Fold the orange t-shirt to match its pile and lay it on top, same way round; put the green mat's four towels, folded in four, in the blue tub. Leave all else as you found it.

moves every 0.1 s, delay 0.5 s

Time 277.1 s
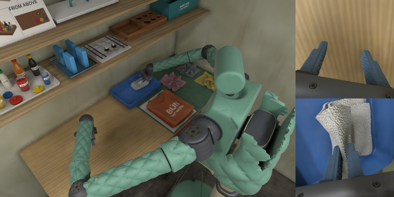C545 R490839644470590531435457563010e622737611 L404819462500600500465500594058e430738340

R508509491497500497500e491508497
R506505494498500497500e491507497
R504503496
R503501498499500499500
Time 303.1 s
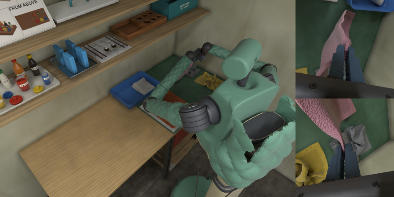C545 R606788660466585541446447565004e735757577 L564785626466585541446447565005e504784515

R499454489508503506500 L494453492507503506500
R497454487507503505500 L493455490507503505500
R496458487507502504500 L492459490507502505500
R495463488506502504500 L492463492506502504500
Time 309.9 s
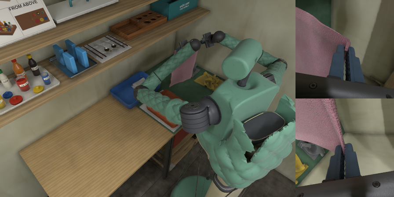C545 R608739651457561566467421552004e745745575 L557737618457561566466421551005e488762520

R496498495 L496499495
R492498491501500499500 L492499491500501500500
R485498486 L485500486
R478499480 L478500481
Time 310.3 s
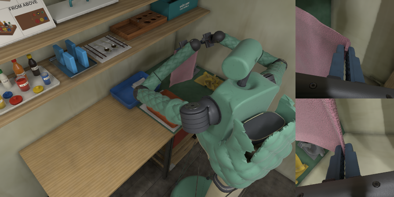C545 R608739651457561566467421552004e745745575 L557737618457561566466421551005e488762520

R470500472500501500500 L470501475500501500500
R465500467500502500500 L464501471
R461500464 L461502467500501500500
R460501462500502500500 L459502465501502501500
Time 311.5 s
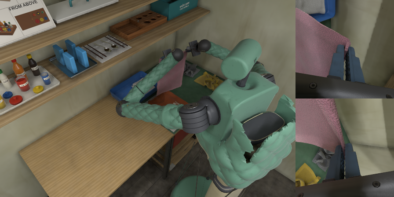C545 R575741622460561568468421552004e713760588 L524740591460562568469421553005e461769491

R468499461499503499500 L465500466499503500500
R471499464498503500500 L468500469499503500500
R477499470499502500500 L475499475499502500500
R483499477499502500500 L481499481499502500500
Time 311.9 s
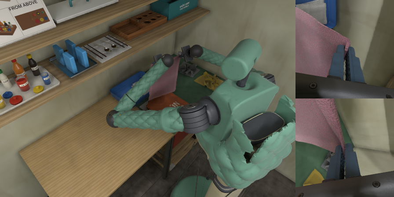C545 R560741605463562569470422554004e690766593 L508741576463562569470422555005e448769469

R489499485 L489499488
R495499492 L495499493
R499499497500501500500 L499499497
hold
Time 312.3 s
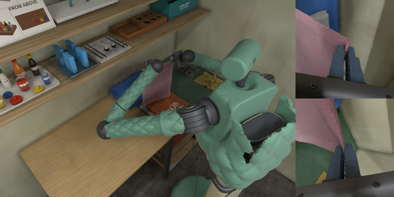C545 R545741588467564570472423557004e662769595 L491741562466563570472423557005e436765441

R501498499
hold
hold
hold
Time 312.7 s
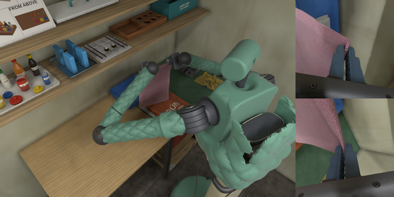C545 R541742584468564570472423558004e656770594 L487742558467564570473423558005e434763435

R503499500 L503498500
R504499500 L504498500
hold
hold
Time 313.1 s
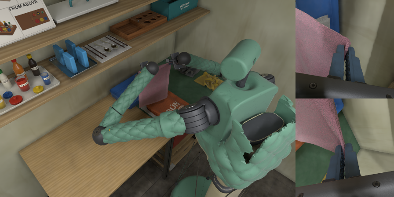C545 R541741584468564570472423558004e654770594 L487742558467564570473423558005e434763434

hold
L502498500500501500500
L502498500
B500501507
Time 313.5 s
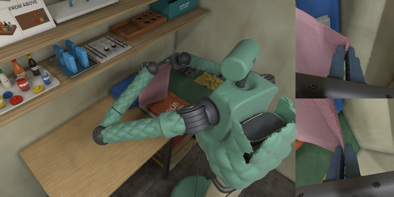C545 R541742584468564570472423558004e655770594 L488742558467564570473423558005e434763434

B499504521
L501498498500500500500 B499506537
R499498497 B498508551
L498499497 B498511563
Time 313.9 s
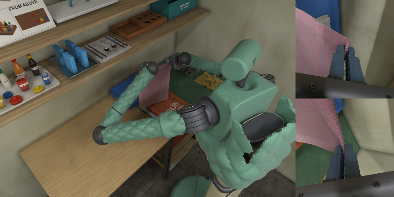C545 R541742584468564570472423558004e655770594 L488742558468564570473423558005e434763434

B498512567
B498512566
B497511564
B498509554
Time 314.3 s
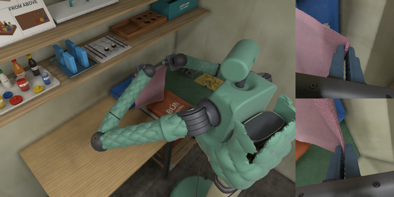C545 R529742577462564567468423556004e644770595 L478742547462564567468423556005e433763422

B499507539
B499504523
hold
hold
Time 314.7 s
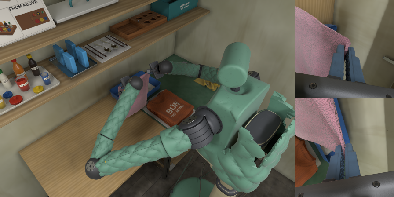C545 R494742549449564557457423547004e600770592 L450742508449564557457423548005e436763374

L502498501500499500500
hold
hold
hold
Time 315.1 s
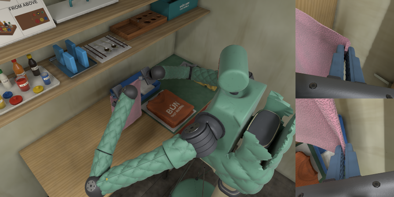C545 R484742538445564553453423544004e587770590 L443742494445564553453423544005e439763361

hold
hold
R503499501500499500500
hold
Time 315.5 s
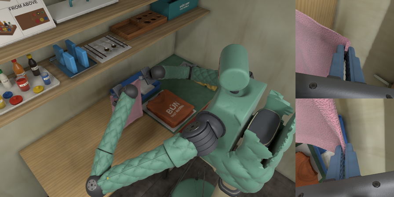C545 R484742539445564553453423544004e586770589 L444742495444564553453423544005e439763360

R502498500500500500500
R501498500
hold
R500500500 L500500500
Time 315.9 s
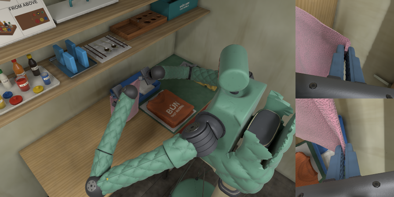C545 R484742538445564553453423544004e587770590 L444742495444564553453423544005e439763360

R498502502 L498502503
R494506505499500500500 L494505506499500500500
R491510507 L490509508499501499500
R488514508499501499500 L486514509499501498500
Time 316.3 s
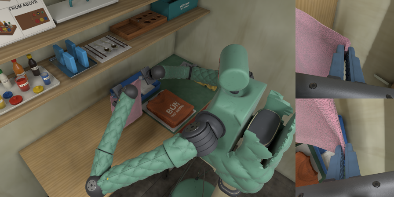C545 R484742538445564553453423544004e586770590 L444742495444564553453423544005e439763360

R486518508498501498500 L483518509498501498500
R486522506497501497500 L483522509497501498500
R487527506497501497500 L485527508497501497500
R492530504496500496500 L492529505497501496500
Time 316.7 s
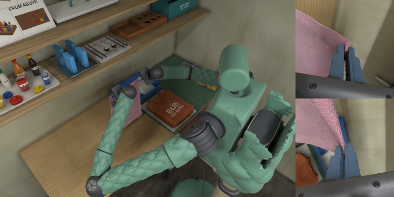C545 R481745540445565552453424545004e587771589 L440744497445565552453424545005e440764360

R498533502495500495500 L498532502495500495500
R505534497495500495500 L504534497494500494500
R510535493494500494500 L510535493494500494500
R513536489493500493500 L513535489494500493500
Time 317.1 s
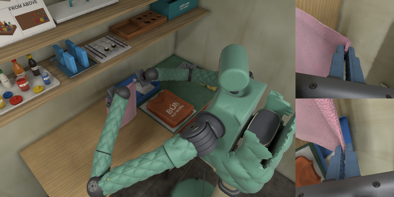C545 R474755543449569551451428549004e588775587 L433755501448569551451428549005e441766359

R515536487493500492500 L515535487493500493500
R517534485493500492500 L517534485492500492500
R518531483492500492500 L519532483492500492500
R521529480492500492500e509514492 L521529480492500492500
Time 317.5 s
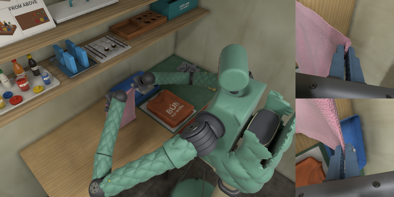C545 R474768543453576546446434553004e591780585 L432768501454576546446435553005e443769358

R525528478492500492500e509501503 L524528478492500492500
R527528476492500492500e508490512 L527527477491500491500
R527527476491500491500e506485515 L528527476491500491500
R526526477491500491500e504484514 L526526476492500492500
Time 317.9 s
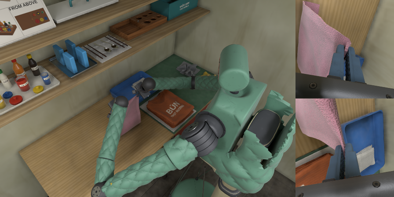C545 R481785536464586536439449560004e596790579 L439785494463586536439448560005e446773353

R526526476491500491500e503484514 L526526476492500492500
R527526475491500491500e502483514 L526526476492500491500
R526524476492500492500e503489509 L526525477492500491500
R524521479493500493500e502489508 L524521479492500493500
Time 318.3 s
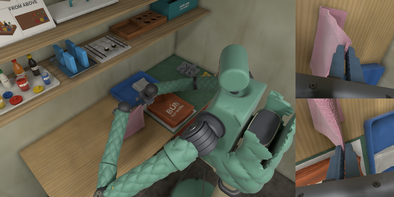C545 R492798526474593526434463566004e601788583 L450798483474593525434464566005e449774348

R521519482493500493500e501492506 L522518481493501494500
R517514486494500495500e502500501 L517513485495501495500
R514511488496500496500 L514511488496500496500
R510506492497500497500 L510506492497500497500
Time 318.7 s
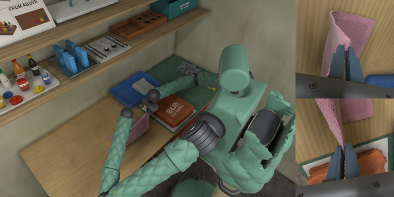C545 R502809515486598515431480569004e602782588 L460810473486598515430480569005e452776342

R506503495498500498500 L506503495498500498500
R504501497
L502500500
L502499500
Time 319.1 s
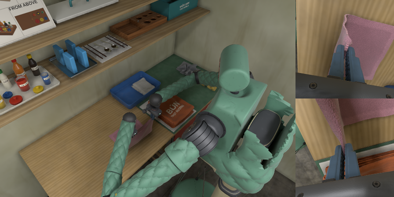C545 R509817508493600507430490570004e604782589 L467817466493600507430491570005e455777339

hold
hold
hold
R501499500
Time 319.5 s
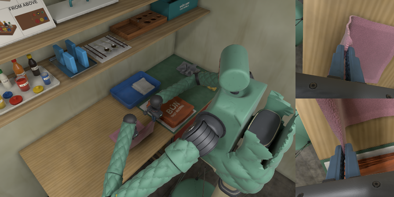C545 R511818507495600505429493570004e605783588 L468818465495600505429493571005e455777338

R500499500
hold
hold
hold
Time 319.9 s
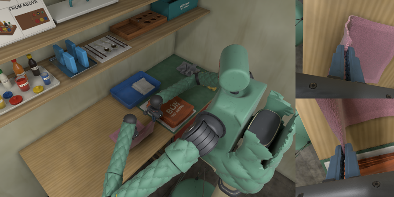C545 R511818507495600505429493570004e604783588 L468818465495600505429493571005e455777338

hold
R500499502499500499500 L500498502499500499500
R498499504498500498500 L497498504498500498500
R494499507496500497500 L493499507496500497500
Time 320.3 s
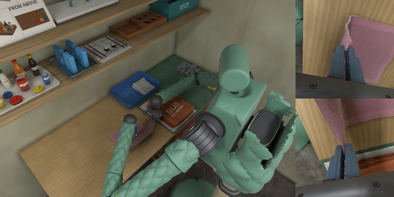C545 R510818507495600505429493570004e604783588 L468818465495600505429493571005e455777338

R490500510495500495500 L490500510495500495500
R485501514493500493500 L486501514493500493500
R482502517492500492500 L482502518492500492500
R480504519491501491500 L480504520491501491500e484496537
R480505520490501491500 L480505520491501491500e477483538
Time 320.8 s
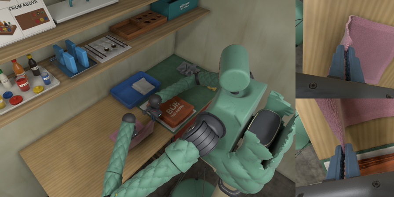C545 R509818508498600502429497571004e604782588 L467818466497600502429497571005e454778341

R480508520490500490500 L478507520490500490500e475478539
R479512520490500490500 L479512521490500490500e477479542
R478519520490500490500e479500491 L478518521490500490500e480480545
R479524521490500490500e476490496 L478523521490500490500e484483548
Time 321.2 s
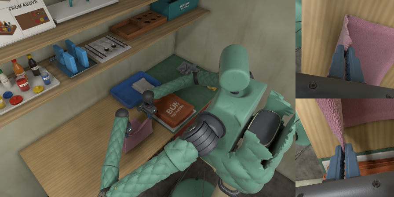C545 R502819514508599493430511570004e602781588 L460819473508599492430511570005e452780350

R480527520490500490500e473491494 L479526520490500490500e490491550
R480528520490501490500e472500487 L480528520490500490500e493494553
R481530518491501491500 L481530519491500491500e496497554
R482529518493500493500 L481529518493500493500e502504552
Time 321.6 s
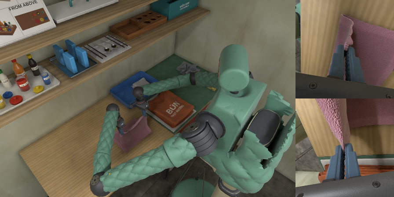C545 R491826525524594475434534567004e595781586 L449826483524594475434534567005e440769370

R484530516494500494500 L484530516494500494500e506508551
R485529514494500494500 L486530515494501494500e506503553
R488526512495500495500 L488526512495501495500e507503550
R491520509496500496500 L490520509496500497500e510507542
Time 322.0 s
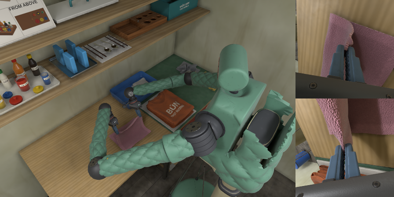C545 R482839533537584462441554560004e585780582 L439839491538584462441554560005e437765389

R495513506498500498500 L495513506497500498500e510508532
R498508503499500499500 L498508504
R500503502 L500502501499500500500
hold
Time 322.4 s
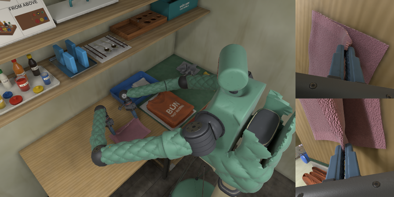C545 R475850539544577455446563555004e577782576 L433851497545577455446563555005e438766403

hold
hold
hold
hold
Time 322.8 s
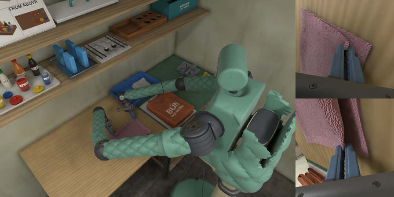C545 R473856542547574452448567553004e571783571 L430856500547574452448567553005e441768413

L501499500
hold
L501498500
hold
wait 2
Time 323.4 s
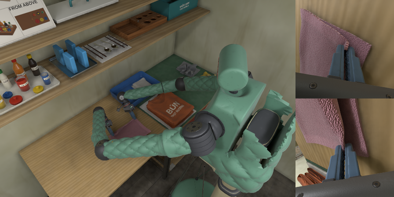C545 R473856542546575452448567553004e571783571 L430856500547574452448567553005e441768413

R503497498500500500510 L503498498500500500510
R505496496500500500519 L505496496500500500518
R506495496 L505494495
R505494496500500500514 L505493496500500500514
R503493498 L503492498
R500492500499500500509 L500492501500500500509
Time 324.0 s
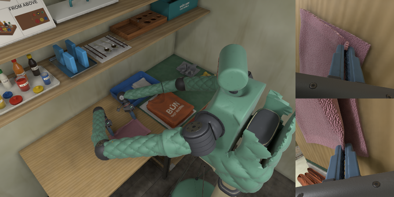C545 R473856542546575452448567553004e571783571 L430856500547574452448567553005e441768413

R496491505 L496492506
R492492509500500500504 L493492509500500500504
R492493510 L492493509
R494495508 L494495507
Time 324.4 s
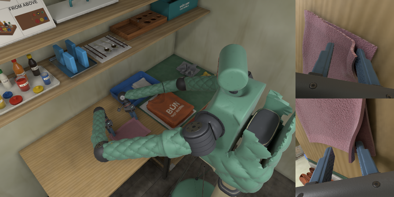C545 R474854540547575453448566553037e573783572 L432854498547574452448567553037e440768410

L498497504
hold
R502498500
hold
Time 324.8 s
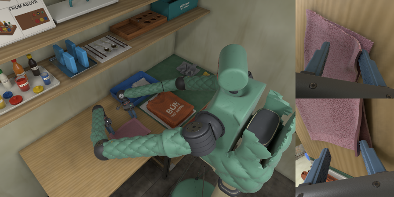C545 R471852543547574452448567553050e570781572 L428852501547574452448567553050e440766413

L501498500
R501498500500501500500 L501498500
R501497499501502500500 L501497500
R501496499502503500500 L501496499501501501500
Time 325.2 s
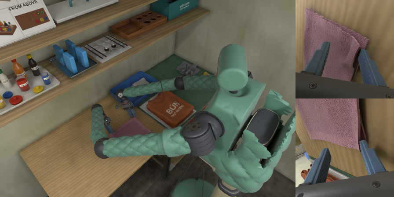C545 R470851544547574452448567553050e569781572 L428851502547574452448567553050e440766415

R500494498503505500500 L500495499502502502500
R500492497504507500500 L500494499503502502500
R500491496505509500500 L499492499503502502500
R499490496505511500500 L499491498504502503500
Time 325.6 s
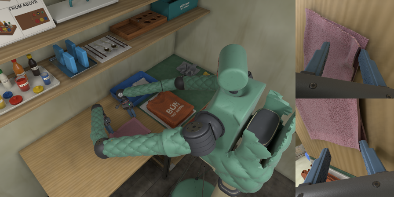C545 R470851544546574452449567554050e569781572 L428851502547574452448567553050e440766415

R498489494506512500505 L498491498505502503500
R498488492507514500500 L497490497505503504500
R498488491508516500500e503498503 L497488496505503504500
R498489491509516501500 L497488496506503504500
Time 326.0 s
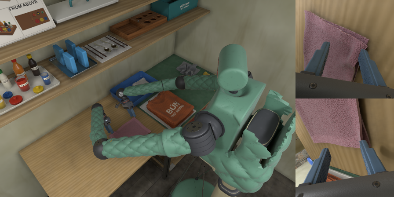C545 R470848543542577452455563563050e572781574 L427849502543577454448564557050e439765412

R498490490509516501504 L497488496506503504496
R499492489509516500500 L497488495506503504500e496492494
R498493489509517500500 L496488495506504504500
R498495489508517500500 L495488495506504504500
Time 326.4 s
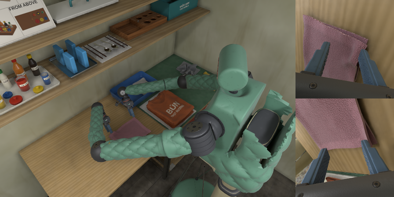C545 R468844540532582453470556577055e577781577 L425845501537583458447556564050e437762406

R498497488508517500503 L496488494506503504500
R499498485509517500500 L496487493506503504500
R499499482509516500500 L496487493506503504500
R500499480509516500500 L497487492506503504500
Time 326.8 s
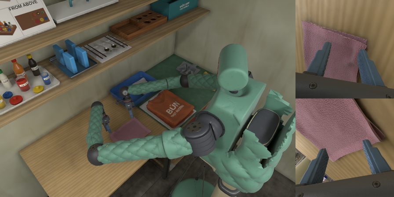C545 R467841535521589459490544589059e581781579 L423841499530588464448547571046e434758399

R500499478509517500504 L497487491506504505500
R500499478509517501500 L497487490506504505500
R500499477509517501500e491504491 L498487490506503504500
R501500477509517500500 L498487489506503504500
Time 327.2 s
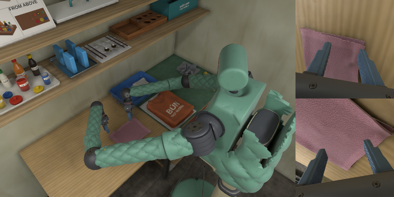C545 R465841529512594467513532594062e582783578 L421836496524593471449537578046e432755390

R501500479509516500503 L498488488506504504496
R501500483509516500500 L498487488506504504500
R501500486509516500500 L498487487506503504500
R501502489507514500500 L498487487505503504500
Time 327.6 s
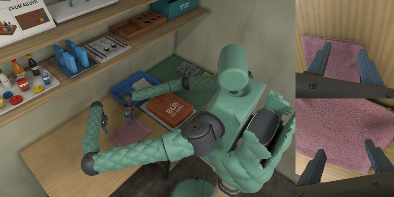C545 R465841521505597476534521592066e582785577 L419832492517596478451527583046e432752383

R501503491505511500500 L498487486505503504500
R501505494504507500500 L498487486505503504500
R501507496503505500500 L499488488505503503500
R501508497502504500500 L500490489504502503500
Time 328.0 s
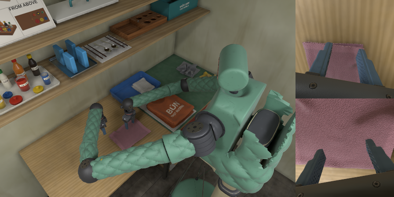C545 R464841512501600491559507581069e578788572 L417827486509599487455516588042e431748370

R501507498502503501500 L499492491504502503500
R501505499501502501500 L500493493503502502500
R502504500501502500500 L500494494502501501497
R502503500 L501495496501501501497
